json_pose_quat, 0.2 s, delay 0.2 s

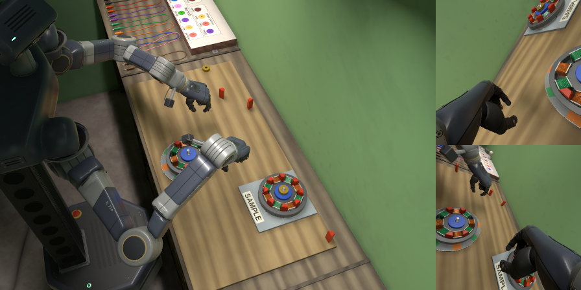R 504 -279 998, 0 1 -100, 71 71 0, 12, tips 15 28 124, 15 67 125, 7 43 74, -10 40 66, -21 39 60. L 517 47 901, 7 18 -98, -93 38 1, 13, tips 15 -27 125, 15 -67 125, 6 -44 74, -9 -40 66, -21 -39 59. Base. Camera 221 -947 2011, 22 58 -79, 94 -34 0
{"right": {"position": [0.504, -0.279, 0.998], "rotation": [0.003, -0.382, -0.924, -0.003], "gripper": 0.012, "thumb": [0.015, 0.028, 0.124], "index": [0.015, 0.067, 0.125], "middle": [0.007, 0.043, 0.074], "ring": [-0.010, 0.040, 0.066], "little": [-0.021, 0.039, 0.060]}, "left": {"position": [0.517, 0.047, 0.901], "rotation": [0.077, -0.555, 0.827, 0.055], "gripper": 0.013, "thumb": [0.015, -0.027, 0.125], "index": [0.015, -0.067, 0.125], "middle": [0.006, -0.044, 0.074], "ring": [-0.009, -0.040, 0.066], "little": [-0.021, -0.039, 0.059]}, "base": [0.000, 0.000, 0.000]}

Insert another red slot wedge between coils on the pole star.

{"right": {"position": [0.504, -0.280, 0.998], "index": [0.015, 0.066, 0.125], "little": [-0.021, 0.039, 0.059]}, "left": {"position": [0.592, 0.109, 0.899], "rotation": [0.024, -0.782, 0.622, 0.029], "thumb": [0.015, -0.027, 0.124]}}
